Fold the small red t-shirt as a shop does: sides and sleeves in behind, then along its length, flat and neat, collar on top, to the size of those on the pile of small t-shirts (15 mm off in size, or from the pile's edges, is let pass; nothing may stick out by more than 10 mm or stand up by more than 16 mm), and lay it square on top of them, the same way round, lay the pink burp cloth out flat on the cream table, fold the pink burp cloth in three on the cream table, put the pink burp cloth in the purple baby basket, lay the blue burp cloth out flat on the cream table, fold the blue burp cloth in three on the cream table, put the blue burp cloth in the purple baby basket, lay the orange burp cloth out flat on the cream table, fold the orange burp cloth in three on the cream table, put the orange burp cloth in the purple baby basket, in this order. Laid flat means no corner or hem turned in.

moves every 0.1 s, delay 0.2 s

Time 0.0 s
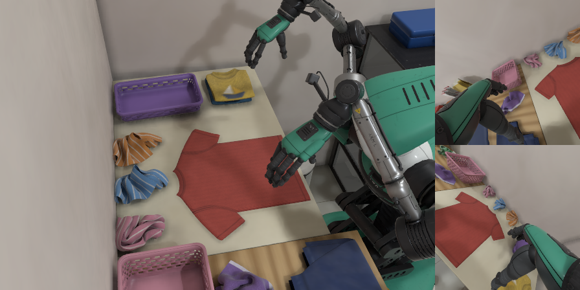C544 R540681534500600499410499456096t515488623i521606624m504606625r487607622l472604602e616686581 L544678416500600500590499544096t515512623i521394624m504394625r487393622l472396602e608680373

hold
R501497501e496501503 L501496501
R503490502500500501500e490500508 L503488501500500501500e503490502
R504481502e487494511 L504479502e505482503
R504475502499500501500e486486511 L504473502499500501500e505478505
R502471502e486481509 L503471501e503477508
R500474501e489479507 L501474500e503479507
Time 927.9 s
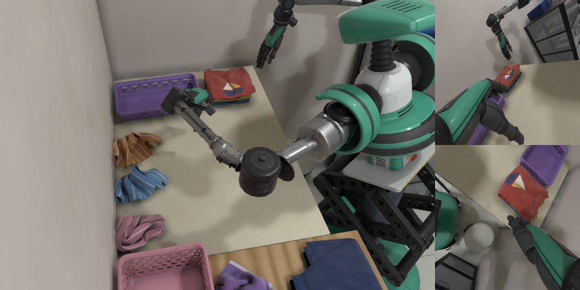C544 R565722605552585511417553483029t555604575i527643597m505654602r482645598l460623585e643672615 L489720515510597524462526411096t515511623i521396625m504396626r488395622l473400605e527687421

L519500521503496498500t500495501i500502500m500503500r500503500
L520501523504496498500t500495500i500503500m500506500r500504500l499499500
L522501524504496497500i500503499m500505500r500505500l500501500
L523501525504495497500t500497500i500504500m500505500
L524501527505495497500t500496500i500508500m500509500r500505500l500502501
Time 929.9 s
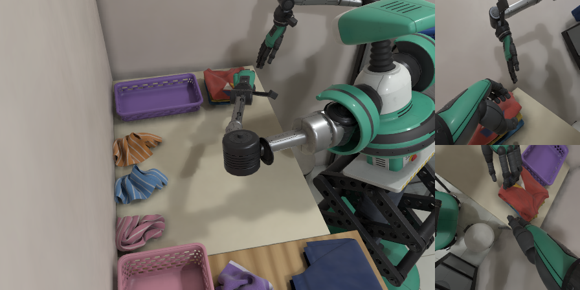C544 R565722605552585511417553483029t555604575i527643597m505654602r482645598l460623585e643672615 L531732567513583554496555417047t515484625i521422626m504422625r488420622l473419609e516688439

L499504506t500497500i500503500m500503500r500503500l500503500
L499500504t500495499m500501500r500506500l500506500
L500500504t500498500m500502500r500502500l500503500
L500501504t500496500i500502500r500505500l500505500
L500501504t501489498i500507499m500504499r500504500l500504500
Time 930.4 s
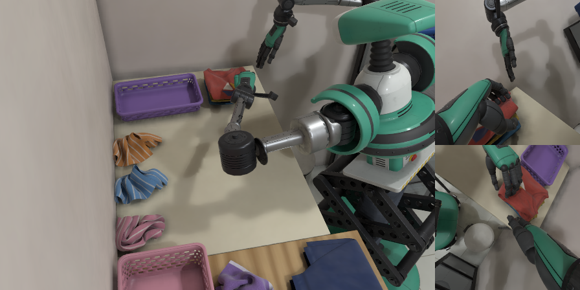C544 R565722605552585511417553483029t555604575i527643597m505654602r482645598l460623585e643672615 L532737572513582555497556417044t515482625i521424625m504424625r488424622l473422609e515693444

L500500504t502477495i500512498m500507499r500505500l500504500
L500501504t502473492i500515497m500509498r500504500l500504500
L500501504t502479493i500512497m500509498r500505500l500505500
L500501504t501488496i499510498m500508499r500506500l500506500
L499502504t501492497i499508498m500507499r500506500l500506500
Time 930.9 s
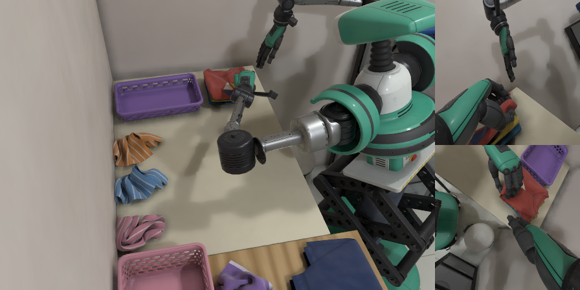C544 R565722605552585511417553483029t555604575i527643597m505654602r482645598l460623585e643672615 L532737574513582555497556417013t517461620i521436624m504431624r488431622l472428609e514695446

L499503503t501491497i499509498m500506499r500505500l500505500
L499503500t501489496i500510497m500506499r500505500l500504500
L499503498l500503500
Lt501488495i500512497m500506499r500504499l500503500
Lt501487495m500507498r500504499
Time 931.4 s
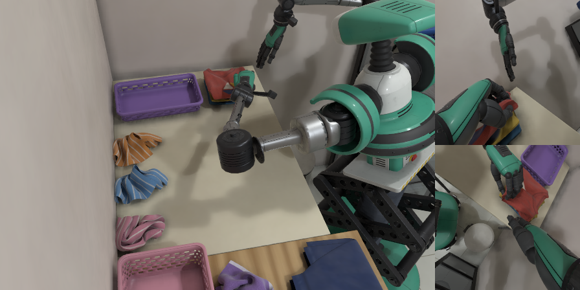C544 R565722605552585511417553483029t555604575i527643597m505654602r482645598l460623585e643672615 L532738576513582555497556417003t517456620i520440624m504438624r488438622l472437609e514696448

L500502500l500502500
Lt501485494i499513496m501508498r500505499l500502500
Li499514495r500505499l500503500
Lt501484493r501506498
L498502499i500515495m500508497
L497502499
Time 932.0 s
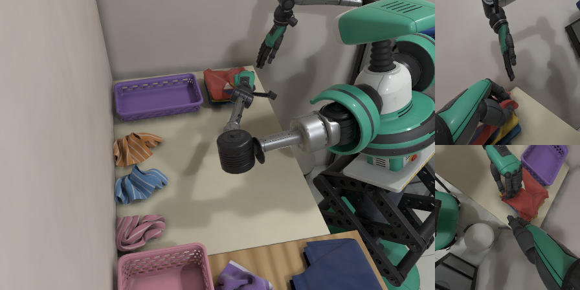C544 R565722605552585511417553483029t555604575i527643597m505654602r482645598l460623585e643672615 L532739576512582555497556417002t517456621i520440625m505439625r487440622l472442609e514696447

L496502499m500509497l500501500
L496502499t501483492i499515494
Lt501482492l500501500
Li499516494m500509496
Ll501501500
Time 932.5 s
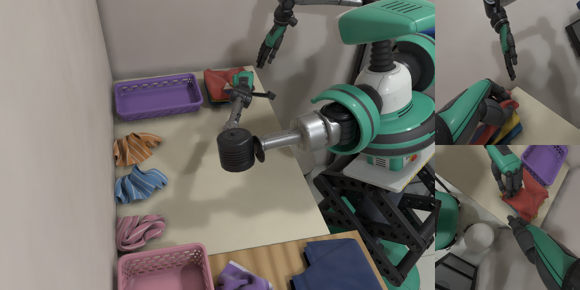C544 R565722605552585511417553483029t555604575i527643597m505654602r482645598l460623585e643672615 L531739575513582556497556417001t517457621i521441625m504440626r488441622l472443609e514694447

hold
hold
Ll500501500
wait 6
L499502499496500500500t500488495i498513495m501508497r500503499
L499502497493500500500t499490496i498511496m501507497r500502499
L498502496492499500500t499495498i498508497m500505498r500501499l500498500e499483505
L498502496491499500500t498504501i499503499m500501499r500499500l500494500
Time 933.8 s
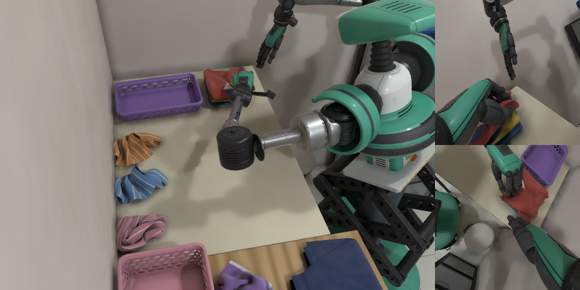C544 R565722605552585511417553483029t555604575i527643597m505654602r482645598l460623585e643672615 L531738575513584553496554416002t518457621i522440626m504440626r488441622l473445609e513693448

L499502496491500500500t498514503i500495500m500495500r500494500l500492500
L500502496491500501500t498510503i500497500m500499500r500498500l500493500
R500500500 L500500495491500501500t498515502i501491500m500494500r500494499l500492500
L501499494490499501500t498512502i500498500m500498499r499499499l500496500
L501498492489499502500t498518501i500494500m500493499r499493499l500492500
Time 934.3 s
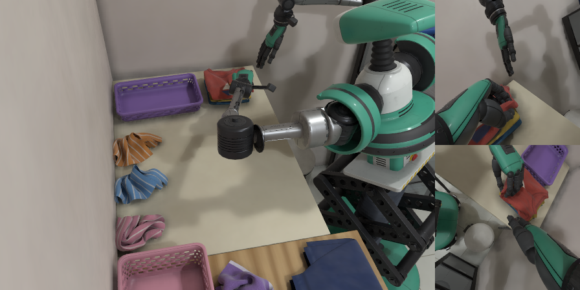C544 R565722605552585511417553483029t555604575i527643597m505654602r482645598l460623585e643672615 L530738573512591541496541409013t516464623i521437626m504436626r488435622l473437609e513685450

L501496492489500502500t500506500i500499500m500497499r500498500l500497500
L501495491489500502500t501504500i500494500m500492500r500493500l500493500
L500496490488500502500t501498500i500497500m500497500r500497500l500497500
L499496489489500502500t500504500i500492500m500494500r500491499l500492500
L498497489490500501500t500501500i500497500m501500500r501497500l500497500
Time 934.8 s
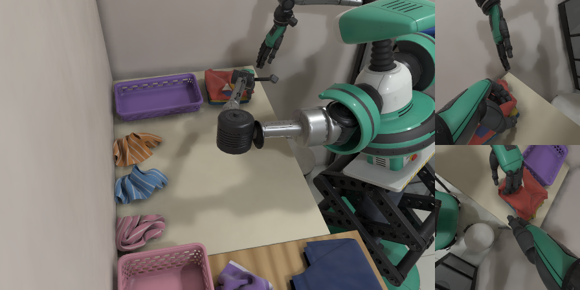C544 R565722605552585511417553483029t555604575i527643597m505654602r482645598l460623585e643672615 L530737568509597522496523403036t515479625i521430625m504427625r487426622l472427609e513681451

L499501492493500500500t500504500i500496500m500497500r501495500l500495500
L500504496i500498500r500500501l500498500
L500508498r500501500e500498501
L500509499
L501508499r500503500
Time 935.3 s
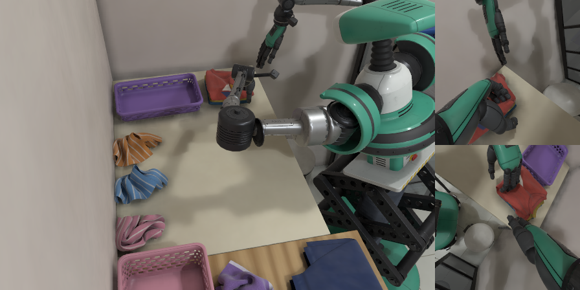C544 R565722605552585511417553483029t555604575i527643597m505654602r482645598l460623585e643672615 L530738564508599511496511401044t515482625i521424626m504422625r488420622l472421609e513679452

Lr500503500
Lm500500501r500504500
L500506499
Lr500505501
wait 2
L500504498r500505500
L500493498
L500481499m500499501r500505500
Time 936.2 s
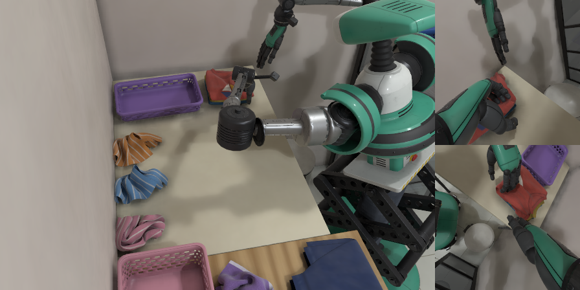C544 R565722605552585511417553483029t555604575i527643597m505654602r482645598l460623585e643672615 L530738564507599512496513401044t515483625i521424626m504423625r487421622l472421609e513679452

L500473500
L500473498501502500500r500500499
L497476494504506500500m500501500r500497500
L492480489506508500500
L485483482507510500500
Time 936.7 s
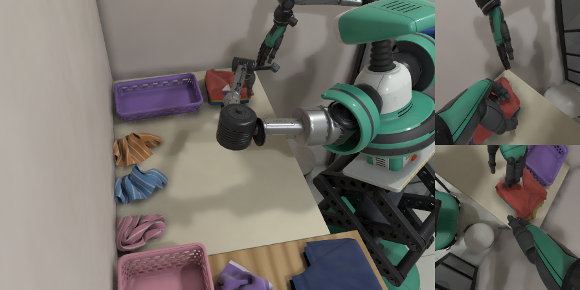C544 R565721605552585511417553483029t555604575i527643597m505654602r482645598l460623585e643672615 L530729563507599511495512401045t515483625i521423626m504422626r487426622l472421609e514677450

L480484475508510500500
L475486469507510500500
L471489464507510500500
L470492462506509500500
L469494462506508500500
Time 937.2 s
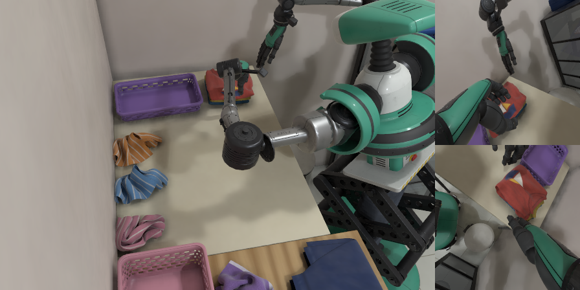C544 R565722605552585511417553483029t555604575i527643597m505654602r482645598l460623585e643672615 L522720553510597522478524405045t515483625i521423626m504423626r487423622l472421609e518682437

L469497463505508500500
L472499465504507500500
L483499478502504500500
L494500492
hold
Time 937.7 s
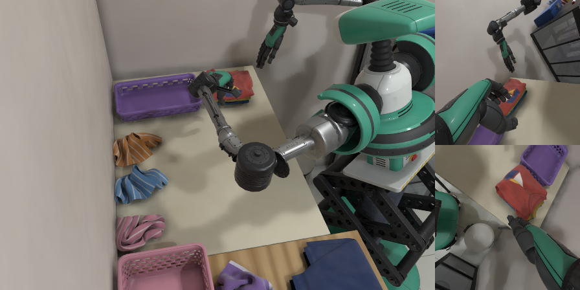C544 R565722605552585511417553483029t555604575i527643597m505654602r482645598l460623585e643672615 L506717533513594531464534413045t515483625i521423626m504423626r487423622l472421609e525687424

hold
hold
hold
L507504505501497499500t500499500i500501500m500501500r500501500l500501500
L514508510501494498500t500497500i500503500m500503500r500503500l500502500
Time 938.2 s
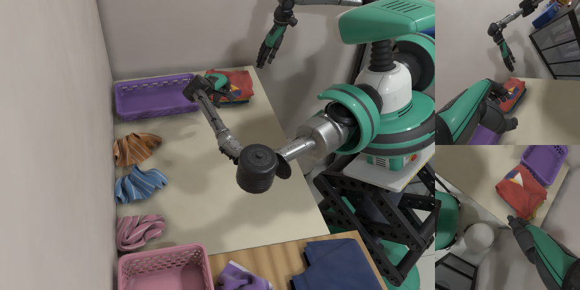C544 R565722605552585511417553483029t555604575i527643597m505654602r482645598l460623585e643672615 L505717531514594531463534413045t515483625i521423626m504423626r487423622l472421609e525687424

L518512513501491498500t501494499m500502499
L519513514501490498500t500497500m500503500
L521515515502490497500t500497499i500502499m500502499r500502500l500503500
L522517515502489497500t500492498i500505499m500504499r500504500l500505500
L523519516502488497500t500500499i500501500m500501500l500504500
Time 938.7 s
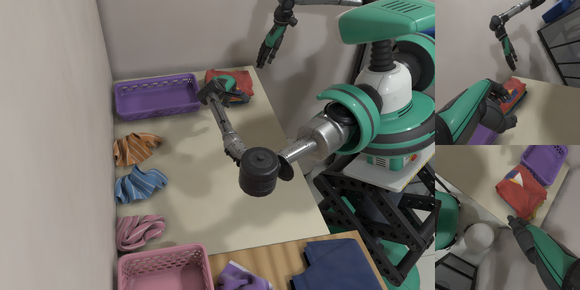C544 R565722605552585511417553483029t555604575i527643597m505654602r482645598l460623585e643672615 L512722538512593535476537410037t515479624i521426625m504426626r487426622l472423609e527688422

L523519517502488497500t500494499i500503500m500502500r500503500l500503500
L522520516502489498500t500502501i500500501
L521520515501490500500t500500501i500501500m500501500r500502500l500502500
L519520513501492500500t501491498i500506499m500503499
L517519512501493500500t500501500i500501500m500501500l500502500
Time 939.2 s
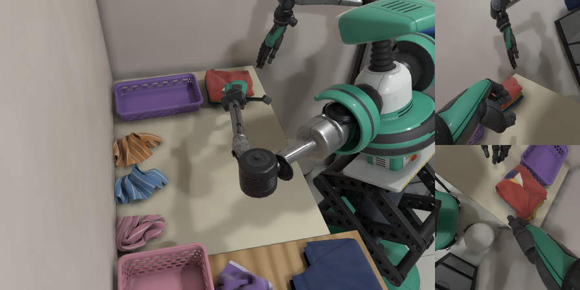C544 R565722605552585511417553483029t555604575i527643597m505654602r482645598l460623585e643672615 L524732546509591539497540408030t515474624i521430625m504429625r488430622l472428609e526689422

L514518511500494500500t500496500i500503500m500501500r500501500e490499513
L512515510500495500500t499504502i500499501m500501501
L506508508t500499500i500501500m500501500
L502504505t501492498i500505499m500503499
L499500504t500501500i500500499m500501500
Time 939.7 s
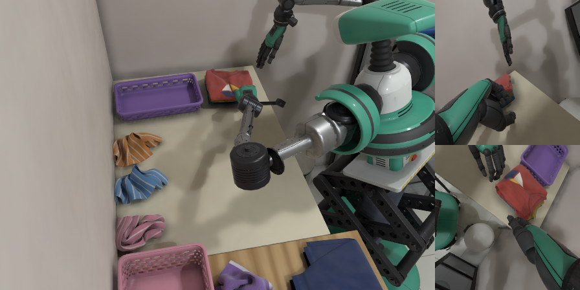C544 R565722605552585511417553483029t555604575i527643597m505654602r482645598l460623585e643672615 L531742553504591541507540409025t515472624i521433625m504431625r488432622l472430609e522690428

L499499505i500499500
L499499506i500497501
L499500507
L499500507
L500499507
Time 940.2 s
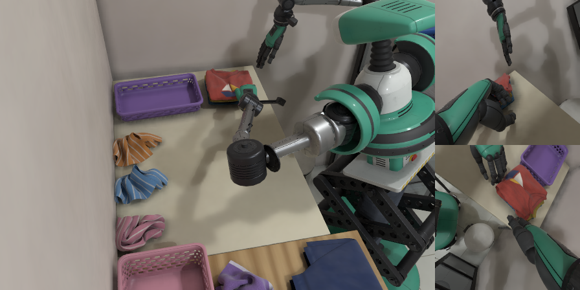C544 R565722605552585511417553483029t555604575i527643597m505654602r482645598l460623585e643672615 L531742556504591541507540409025t515473624i521433625m504432625r488432622l472430609e520690432

L500499507
L500499507
L499499506
L499499506500499500500
L500499505
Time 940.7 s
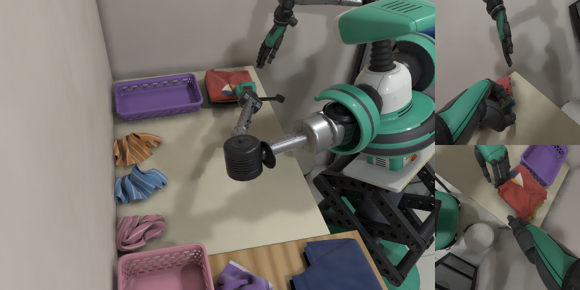C544 R565722605552585511417553483029t555604575i527643597m505654602r482645598l460623585e643672615 L531742560504591541507540409025t515473624i521433626m504433625r488432622l472430609e518690436

L501499504
L500499503
L500499501
hold
hold
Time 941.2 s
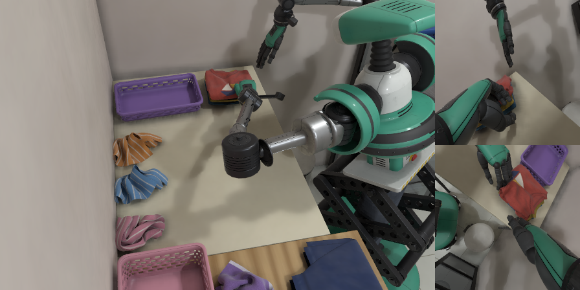C544 R565722605552585511417553483029t555604575i527643597m505654602r482645598l460623585e643672615 L531742562504591541508540409025t515473624i521433626m504433625r488432622l472430609e517690438

hold
R496495498500504501500 L500500498
R491491495500508501500 L500500496
R488488493500511502500 L500499495
R487487492500512502500 L501499495
R485485493500513502500 L501500497
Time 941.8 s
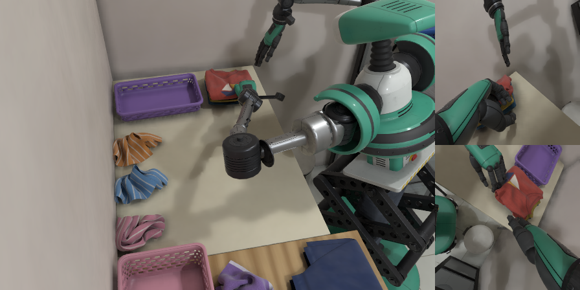C544 R563719604552585507415552489029t555604575i527643597m505654602r482645598l460623585e642671614 L531742561504591541508540409025t515473624i521433626m504433625r488432622l472430609e517690437

R485484492500514502500e489488493
R485485492500514502500
R486485492500513502500
R488488493500511502500
R490489494500509502500
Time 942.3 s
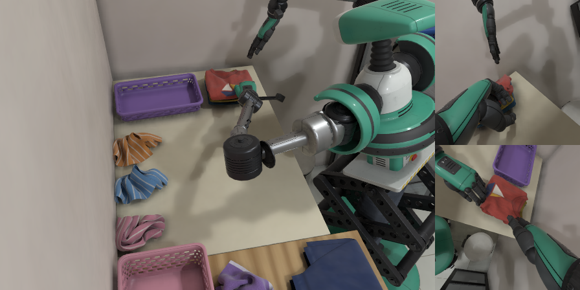C544 R555712599548587495413549511029t555604575i527643597m505654602r482645598l460623585e637667611 L531742560504591541508540409025t515473624i521433626m504433625r488432622l472430609e518690436

R494494496500506501500
hold
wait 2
Rt504498501i500499502m500499501
Rt519481511i498491510m500493506r500498502
Rt521452529i497482517m499481515r502489510l502497504
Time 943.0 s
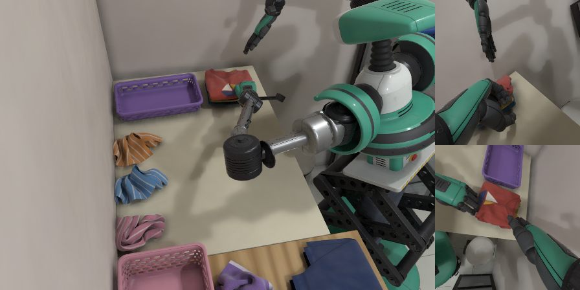C544 R551708597546588489414547521029t555604575i527643597m505654602r482645598l460623585e634665609 L531742560504591541508540409025t515473624i521433626m504433625r488432622l472430609e518690436

Rt499425544i496473521m499467520r503479517l505493508
Rt457411539i496474517m499469515r504473518l509487513
Rt445429521i497481510m500477509l509486512
Rt457462505i499489505m500485503r502484507
Rt482481497r501490504
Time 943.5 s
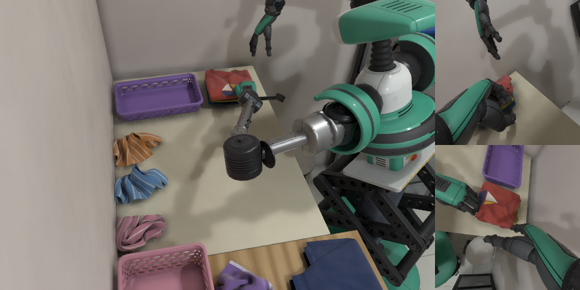C544 R551708597546588489414547520073t562531620i522617619m504621622r485624614l465616593e634665609 L531742560504591541508540409025t515473624i521433626m504433625r488432622l472430609e518690436

Rt490492498l501497502
Rl501499501
R495499502500502501500t496501500r500495500l501497502
R487499506500506502500t499508502i500496501m500497500
R480500509501509503500t500504501i500498501r500499500l500499501
